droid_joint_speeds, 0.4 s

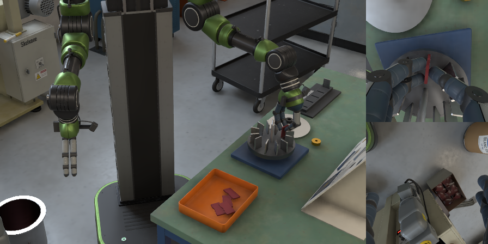R joints 10 -7 92 -3 -109 -5, 398 -282 73, 27 -5 -96, 96 -9 27, 126, tips 0 -75 146, 12 74 147, -12 74 147. L joints 34 -11 98 7 -53 167, 380 414 94, -8 -4 -100, 91 41 -9, 3, tips 0 10 145, 12 -9 147, -12 -9 147. Torso joints 810. Base. Camera 1739 -213 1084, -82 17 -55, 21 98 0

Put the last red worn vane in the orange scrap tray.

[0.00, 0.00, 0.00, 0.00, 0.00, 0.00, 0.00, 0.000, 0.000, 0.000, 0.000, 0.000, 0.000, 0.000, 0.000, 0.000, 0.00, -0.01, 0.09, 0.00, -0.08, 0.01, 1.00, 0.000, -0.026, -0.012, 0.000, 0.020, -0.008, 0.000, 0.019, -0.009, 0.000, 0.000, 0.000, 0.000]
